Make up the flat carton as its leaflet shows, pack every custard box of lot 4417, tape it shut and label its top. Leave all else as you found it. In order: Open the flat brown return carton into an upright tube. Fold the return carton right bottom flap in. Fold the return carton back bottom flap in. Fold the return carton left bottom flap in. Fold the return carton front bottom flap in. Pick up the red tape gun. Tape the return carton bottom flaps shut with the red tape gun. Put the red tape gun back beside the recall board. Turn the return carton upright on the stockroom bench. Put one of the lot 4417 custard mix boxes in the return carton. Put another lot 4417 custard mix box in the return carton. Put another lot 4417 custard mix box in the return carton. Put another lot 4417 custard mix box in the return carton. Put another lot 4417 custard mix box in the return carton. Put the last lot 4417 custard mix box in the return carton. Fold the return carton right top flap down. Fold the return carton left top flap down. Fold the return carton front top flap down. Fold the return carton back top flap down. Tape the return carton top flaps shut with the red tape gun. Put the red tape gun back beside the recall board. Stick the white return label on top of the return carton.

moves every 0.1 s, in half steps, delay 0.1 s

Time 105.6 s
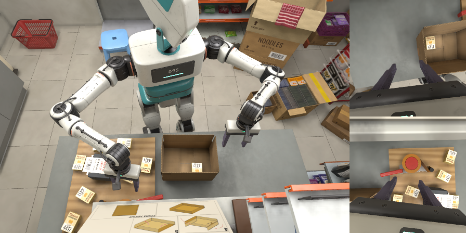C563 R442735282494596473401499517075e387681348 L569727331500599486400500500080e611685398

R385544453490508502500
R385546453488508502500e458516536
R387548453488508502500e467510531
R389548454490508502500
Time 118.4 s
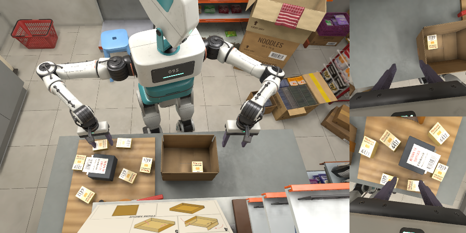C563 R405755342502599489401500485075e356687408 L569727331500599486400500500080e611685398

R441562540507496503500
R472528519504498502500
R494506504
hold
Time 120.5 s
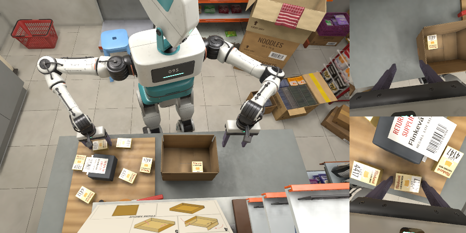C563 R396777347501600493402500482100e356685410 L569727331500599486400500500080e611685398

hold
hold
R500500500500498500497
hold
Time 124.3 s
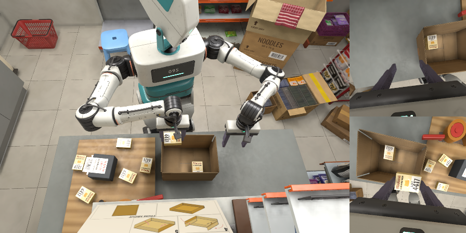C563 R505723335499600494400499495079e434666335 L569727331500599486400500500080e611685398

R617540487499506497500
R596558489498506499500
R568576490e560532508
R536594492497502497500e530542500
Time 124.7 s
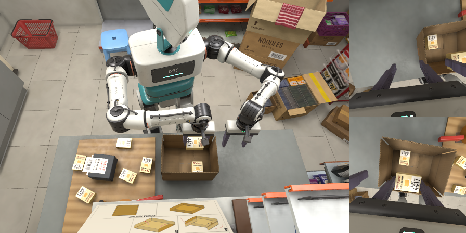C563 R529735333498600494400498500079e455671337 L569727331500599486400500500080e611685398

R513604495e505552493
R502610496e499558493
R499612497e500558496
R498606499e503552499
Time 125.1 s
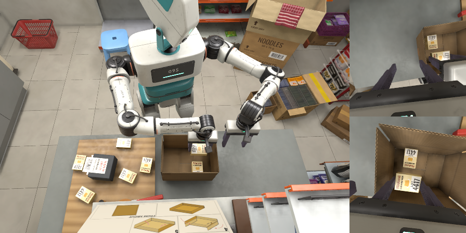C563 R531756332500600493400500501079e456683336 L569727331500599486400500500080e611685398

R500596500e506550502 Le501496503
R500578500e503544503
R500554500e503528503
R498532499
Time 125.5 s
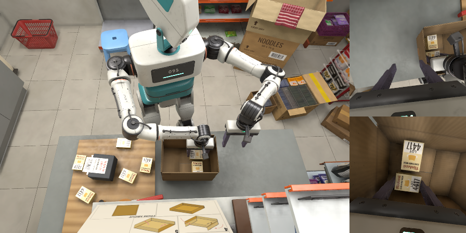C563 R531777332500600493400500501079e458693336 L569727331500599486400500500080e611684398

hold
hold
hold
R500500500500500500521
hold
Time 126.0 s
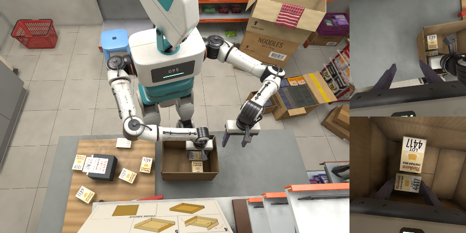C563 R531778332500600493400500501079e457693336 L569727331500599486400500500080e611684398

hold
hold
hold
hold
R500494500
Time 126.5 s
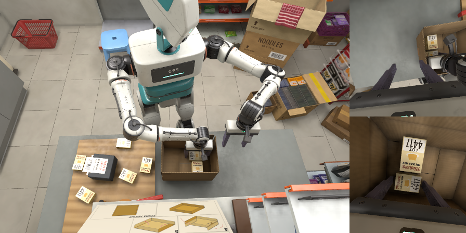C563 R531778332500600493400500501100e457693336 L569727331500599486400500500080e611684398

R500464500
R500428500
R500400500
R500384500e496438498
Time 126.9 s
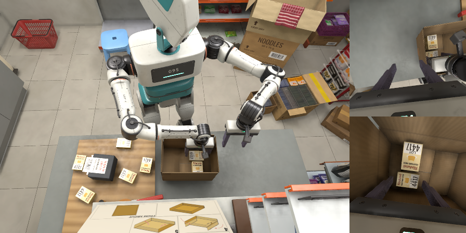C563 R531764332500600492400500501100e456687336 L569727331500599486400500500080e611684398

R500376500e495430502
R496380500e496436505
R476398494e478448501
R453418484e454458495
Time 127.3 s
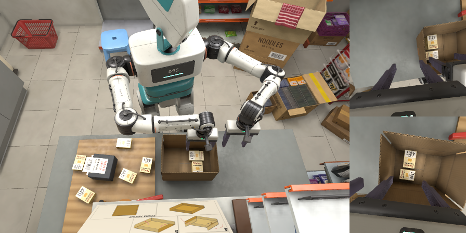C563 R529738332500600492400500501100e453673336 L569727331500599486400500500080e611684398

R422444475502502501500
R397464466
R386478461502504501500
R383484462500506500500
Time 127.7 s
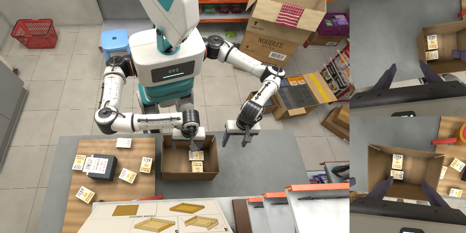C563 R508729325501600493400501503100e433669334 L569727331500599486400500500080e611684398

R383492462499506502500e391500510
R383496462501508503500e399500517
R381502462501510503500e401512522
R381508462501510503500e402516530
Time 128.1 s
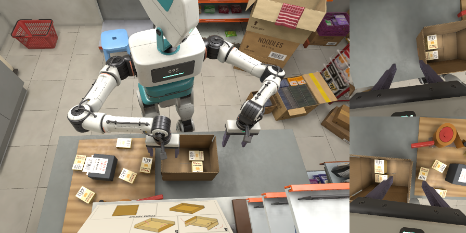C563 R482728317500600493400501508100e409671338 L569727331500599486400500500080e611684398

R383520462501512503500e409518535
R387530464499514502500
R392544466500518500500
R400560470500522500500
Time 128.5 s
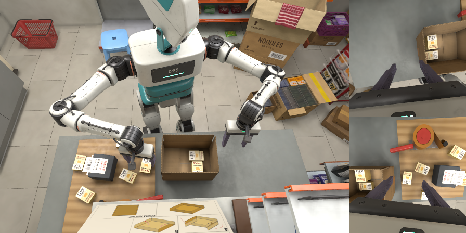C563 R456734310499600493402501519100e390676347 L569727331500599486400500500080e611684398

R414578472499524502500
R429594478499526502500
R454606486499520502500e480530515
R475606491499514502500e491526505
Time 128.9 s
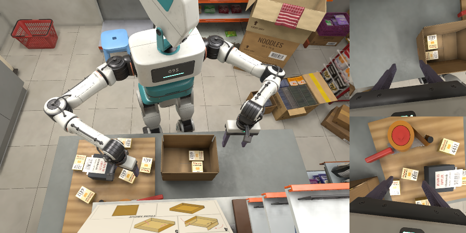C563 R441755305498600494407500536100e381684353 L569727331500599486400500500080e611684398

R491568496
R498522499
hold
hold
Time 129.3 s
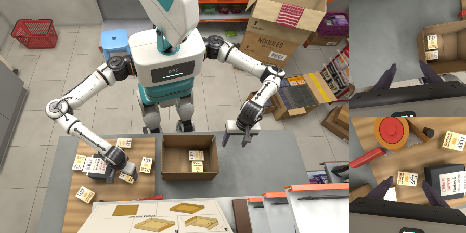C563 R439763305497600493408500539100e381686353 L569727331500599486400500500080e611684398

R502534501500498500500
R502566501
R500566500500498500500
R501546498
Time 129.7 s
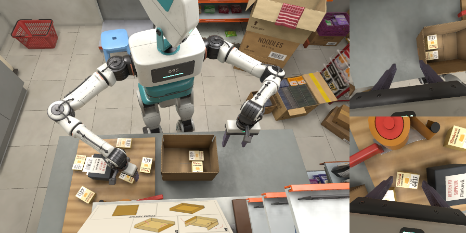C563 R440774305497600494407499538100e382690352 L569727331500599486400500500080e611684398

R502524501
R500508500
hold
hold
R500500500500500500497
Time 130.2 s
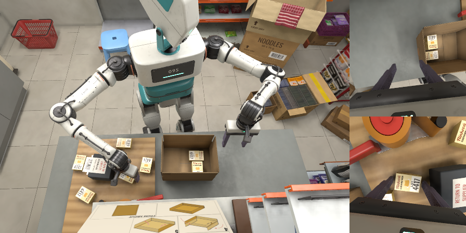C563 R440777305497600493407500537100e383691352 L569727331500599486400500500080e611684398

hold
hold
hold
R500500500500500500497
hold
